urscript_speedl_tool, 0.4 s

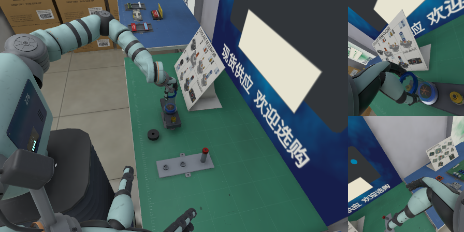R -13 273 107, 27 48 83, 82 33 -46, 81, tips 13 -10 103, 18 89 104, 3 90 105. L 2 631 710, 0 100 1, -53 1 -85, 48, tips 12 -8 105, 20 -68 105, 5 -68 105. Base. Camera 801, 2 74 67, 100 -3 0

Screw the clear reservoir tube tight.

speedl(in_tool([0.001, -0.001, 0.001, 0.00, 0.00, 0.00]), a=5) # right
rq_move(0) # right
set_thumb([0.000, 0.000, 0.000]) # right
set_index([0.000, 0.000, 0.000]) # right
set_middle([0.000, 0.000, 0.000]) # right
speedl(in_tool([-0.001, 0.000, 0.002, -0.01, 0.02, 1.56]), a=5) # left
rq_move(151) # left
set_thumb([0.000, 0.000, 0.000]) # left
set_index([0.000, 0.000, 0.000]) # left
set_middle([0.000, 0.000, 0.000]) # left
set_base([0.000, 0.000, 0.000])
